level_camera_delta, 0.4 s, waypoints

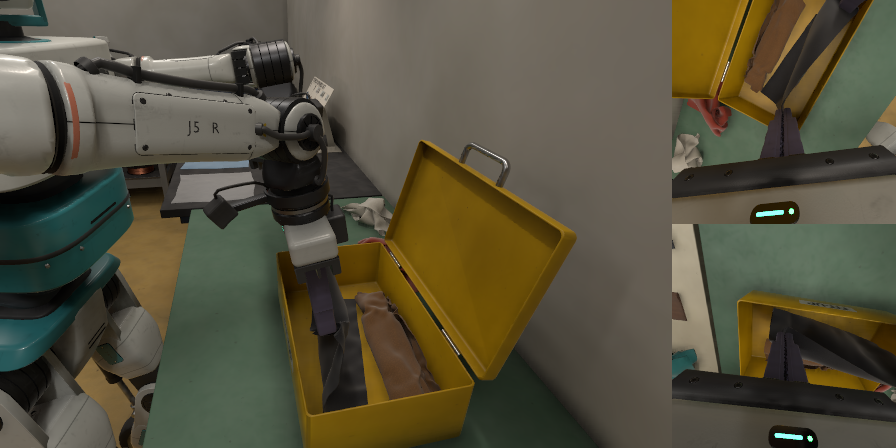R -5 351 394, 17 98 4, -23 0 97, 2. L -45 312 600, 19 98 -4, -66 10 -74, 2. Base. Camera 511, 1 46 89, 100 -3 0

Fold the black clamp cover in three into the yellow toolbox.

R504510501500500500498 L500503500500500500498 B500500500
